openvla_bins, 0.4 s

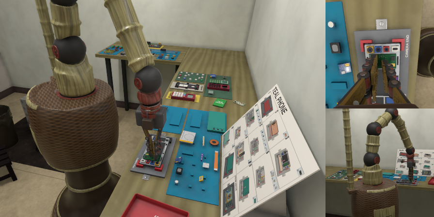R -32 155 784, 4 87 50, -97 -9 23, 8. Camera 577, 2 -86 -51

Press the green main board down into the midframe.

128 133 131 127 129 126 1
